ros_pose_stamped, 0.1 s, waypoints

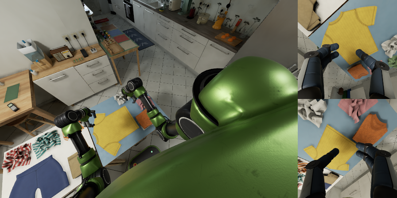R 529 -160 1096, 0 0 -100, -76 -65 0, 42, tips 0 -30 146, 12 29 146, -12 29 146. L 530 149 1097, 0 0 -100, 77 -64 0, 42, tips 0 30 145, 12 -29 146, -12 -29 146. Base. Camera 90 -41 1801, 43 -30 -85, -58 -82 0
right_pose: {position: {x: 0.5286, y: -0.1601, z: 1.0961}, orientation: {x: 0.907, y: -0.421, z: 0.001, w: 0.000}}
right_gripper: {position: 0.0415}
right_thumb: {thumb_x: 0.0000, thumb_y: -0.0296, thumb_z: 0.1457}
right_index: {index_x: 0.0115, index_y: 0.0290, index_z: 0.1461}
right_middle: {middle_x: -0.0115, middle_y: 0.0290, middle_z: 0.1461}
left_pose: {position: {x: 0.5305, y: 0.1494, z: 1.0965}, orientation: {x: 0.906, y: 0.423, z: 0.001, w: 0.001}}
left_gripper: {position: 0.0415}
left_thumb: {thumb_x: 0.0000, thumb_y: 0.0299, thumb_z: 0.1455}
left_index: {index_x: 0.0115, index_y: -0.0287, index_z: 0.1461}
left_middle: {middle_x: -0.0115, middle_y: -0.0287, middle_z: 0.1461}
base: {forward: 0.0000, left: 0.0000, turn_left: 0.000}

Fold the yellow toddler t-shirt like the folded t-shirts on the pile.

right_pose: {position: {x: 0.5285, y: -0.1585, z: 1.0572}, orientation: {x: 0.907, y: -0.421, z: 0.001, w: 0.001}}
right_gripper: {position: 0.0418}
right_thumb: {thumb_x: 0.0000, thumb_y: -0.0292, thumb_z: 0.1446}
right_index: {index_x: 0.0115, index_y: 0.0293, index_z: 0.1462}
right_middle: {middle_x: -0.0115, middle_y: 0.0293, middle_z: 0.1462}
left_pose: {position: {x: 0.5304, y: 0.1511, z: 1.0569}, orientation: {x: 0.908, y: 0.419, z: 0.000, w: 0.003}}
left_gripper: {position: 0.0413}
left_thumb: {thumb_x: 0.0000, thumb_y: 0.0289, thumb_z: 0.1448}
left_index: {index_x: 0.0115, index_y: -0.0298, index_z: 0.1467}
left_middle: {middle_x: -0.0115, middle_y: -0.0298, middle_z: 0.1467}
